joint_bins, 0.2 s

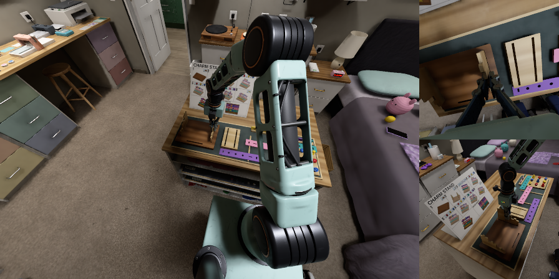R joints -20 45 10 95 -11 41 37, 499 250 90, 0 0 -100, -1 -100 0, 5. Torso joints 407. Base. Camera -11 152 731, 54 13 -83, 23 -97 0

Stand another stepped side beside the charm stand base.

126 130 127 127 126 128 128 0 128 128 128 128
